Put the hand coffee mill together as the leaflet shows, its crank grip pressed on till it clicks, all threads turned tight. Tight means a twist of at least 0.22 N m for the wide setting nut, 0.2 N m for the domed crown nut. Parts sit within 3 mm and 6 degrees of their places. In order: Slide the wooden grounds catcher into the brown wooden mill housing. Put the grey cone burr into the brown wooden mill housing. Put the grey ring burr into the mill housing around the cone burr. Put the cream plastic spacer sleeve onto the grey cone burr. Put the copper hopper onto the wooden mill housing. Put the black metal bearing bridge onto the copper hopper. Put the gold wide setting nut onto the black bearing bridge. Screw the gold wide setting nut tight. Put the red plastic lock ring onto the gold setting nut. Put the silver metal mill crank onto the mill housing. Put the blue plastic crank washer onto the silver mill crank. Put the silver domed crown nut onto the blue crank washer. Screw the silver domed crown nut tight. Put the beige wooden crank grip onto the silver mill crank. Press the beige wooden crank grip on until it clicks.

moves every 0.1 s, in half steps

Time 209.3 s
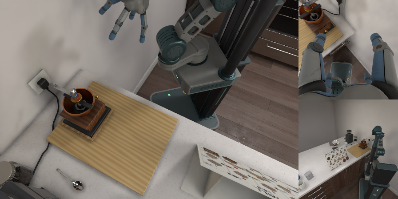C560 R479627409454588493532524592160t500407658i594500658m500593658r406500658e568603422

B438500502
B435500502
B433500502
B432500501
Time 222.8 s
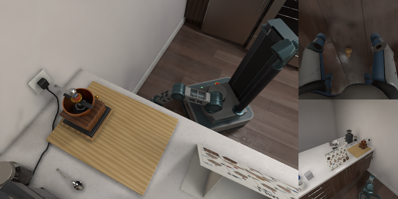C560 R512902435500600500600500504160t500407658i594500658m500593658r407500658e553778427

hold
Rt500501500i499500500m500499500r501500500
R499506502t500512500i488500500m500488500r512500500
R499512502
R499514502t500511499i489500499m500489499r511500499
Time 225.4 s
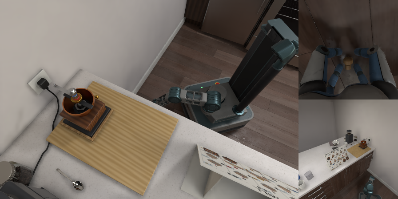C560 R511919436500600500600500504055t500463657i537500658m500537658r463500658e549793429

R500504500t500505500
R500504500t500505500i495500500m500495500r505500500
Rt500505500i495500500m500495500r505500500
Rt500505500i495500500m500495500r505500500
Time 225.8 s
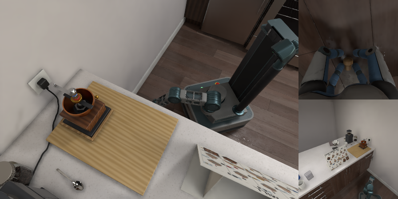C560 R511920436500600500600500503043t500469657i531500658m500531658r469500657e549793429

Rt500505500i495500500m500495500r505500500
Rt500505500i495500500m500495500r505500500
Rt500505500i495500500m500495500r505500500
Rt500505500i495500500m500495500r505500500
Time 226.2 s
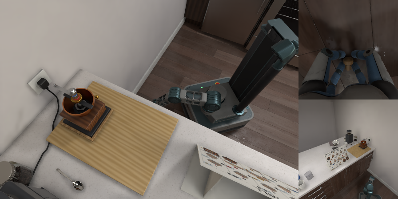C560 R511920436500600500600500503031t500476657i525500658m500526658r474500658e549793429

Rt500505500i495500500m500499500r501500500
Rt500505500i495500500
Rt500505500i495500500m500500499r500500499
Rt500505500i495500500
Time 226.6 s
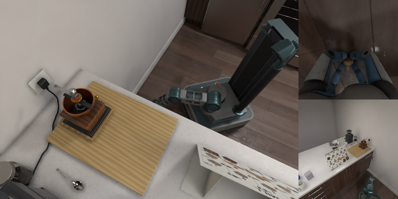C560 R511920436500600500600500504025t500482658i520500658m500526658r474500658e549793429

Rt500500499i495500500
Rt500502499i498500499m500497499r502500499
Rt500506497i492500496m500489496r509500497
Rt500510495i486500492m500483493r516500493
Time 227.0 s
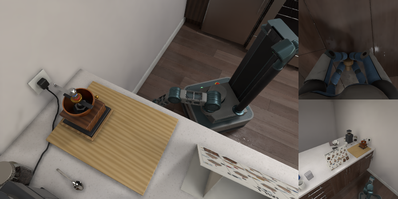C560 R511920436500600500600500503023t500483657i517500658m500526658r475500657e549793429

Rt500510495i485500492m500483492r517500493
Rt500507497i489500494m500486494r513500495
hold
hold
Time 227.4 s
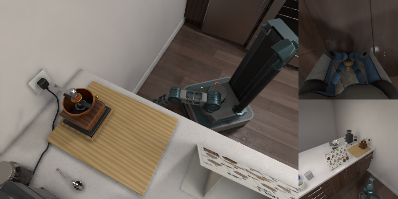C560 R511920436500600500600500503022t500484657i516500657m500525657r476500657e549793429

R500486500500498500500r513500494
R500466500500496500500
R502450501500494500500
R506444501500494500500
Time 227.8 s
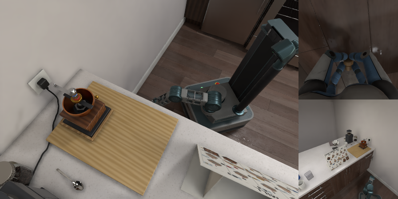C560 R511915436499600500600501505022t500484657i516500657m500525657r476500657e550788429

R514430498503490503500t500508497i488500494m499485494r514500494
R522414499503486508500t500509496i486500493m499483493r516500493
R529404498503482512500t500510495i485500492m499482491r517500492e563410486
R533402499503482512500i484500491m499481490r518500491e571412488
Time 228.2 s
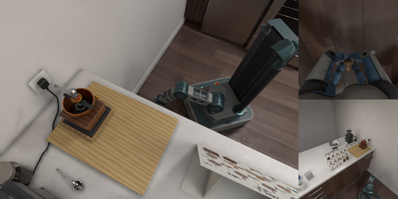C560 R515897435493600501599507516021t500485657i516500657m500525657r476500657e559771427

R534402497506482511500
R534402497506482511500m499481491
R534402497506482511500
R533402499506482511500
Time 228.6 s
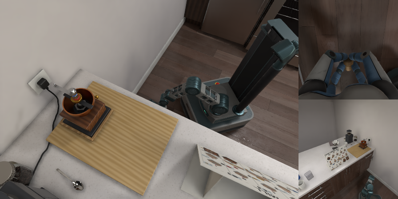C560 R522876435483598504594515529021t500485657i516500657m500524657r476500657e575753423

R534402497506482511500
R534402497507482510500
R534402497509484510500
R534402497509484510500
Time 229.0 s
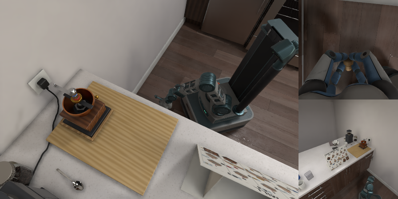C560 R528857435475597506589521540021t500485657i516500657m500524657r476500657e594739420

R534402497509482510500
R533402499509482510500i484501492m499481491r518501491
R533402499509484510500i485501492m499481491r518501491
R531402498510484511500i485501492m499481491r518501491
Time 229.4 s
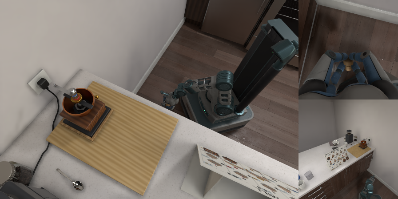C560 R536834434464593508580526554021t500485657i516500657m500524657r476500657e615729415

R523428497508488508500i484501492m499481491r518501491
R512466499i484501492m499481491r518501491
Ri484501492m498481491r518501491
R497500501500500500500t500508496i487501493m498484493r516501493
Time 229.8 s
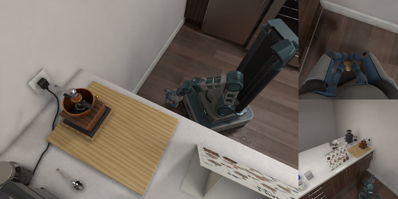C560 R540824434461591509576527559021t500485657i516500657m500524657r476500657e625727413

Rt500506497i490501495m498487494r513501494
Ri490501495m498486494r513501494
Ri490501495m498486494r513501494
R500496500i490501495m498486494r513501494e502498505
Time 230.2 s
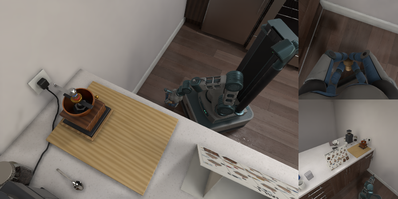C560 R539824434460591509576527559021t500484657i516500657m500525657r476500657e625727413

R500490500i490501495m498486494r513501494e502492505
R500482500i490501495m498486494r513501494e501484503
R500476500i490501495m498486494r513501494e500476500
R500470500i490501495m498486494r514501494e500470500
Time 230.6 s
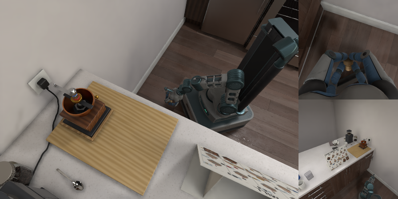C560 R539820434460591509576527559021t500484657i516500657m500525657r476500657e626724414

R500464500i490501495m498486494r514501494e498464499
R500458500i490501495m498486494r514501494e500460500
R500452500i490501495m498486494r514501494e503458499
R500450500i490501495m498486494r514501494e504458500
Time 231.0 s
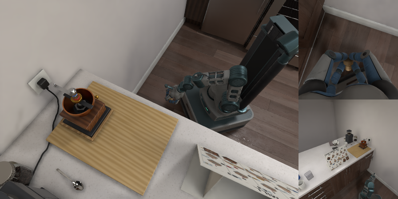C560 R539811434460591509576527559021t500484657i516500657m500525657r476500657e626716414

R500454500i490501495m498486494r514501494e503458499
R500458500i490501495m498486494r514501494e500458500
R500458500i490501495m498486494r514501494e500458500
R500456500i490501495m498486494r514501494e500458500
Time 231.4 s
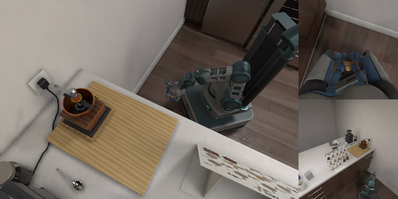C560 R539801434460591509576527559021t500484657i516500657m500525657r476500657e626707414

R499458502i490502495m498486494r514501494e500458500
R500462500i490502495m498485494r514502494e497458501
R500456500i490502495m498485494r514502494e500456500
R500456500i490502495m498485494r514502494e500456500
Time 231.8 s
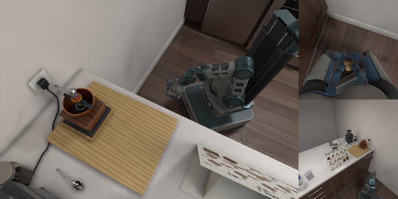C560 R539793434460591509576527559021t500484657i516500657m500525657r476500657e626698414

R500456500i490502495m498485493r514502493e500458500
R500458500i490502495m498485493r514502493e500458500
R500458500i490502495m498485493r514502493e500458500
R500458500i490502495m498485493r514502493e500458500
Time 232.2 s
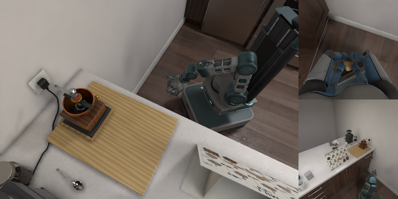C560 R539783434460591509576527559021t500484657i516500657m500525657r476500657e626689414

R500458500i490502495m498485493r514502494e500458500
R500458500i490502495m498485493r514502494e500458500
R500460500i490502495m498485493r514502494e498458499
R500460500i490502495m498485493r514502493e500458500
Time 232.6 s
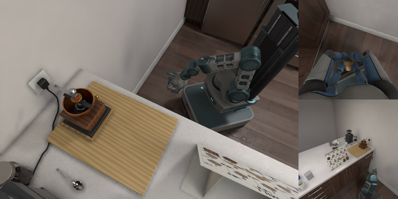C560 R539775434460591509576527559021t500484657i516500657m500525657r476500657e626680414

R499458502i490502495m498485493r514502493e500458500
R499458502i490502495m498485493r514502493e500458500
R500460500i491502495m498485493r514502494e500460500
R500460500i491502495m498485493r514502494e500460500
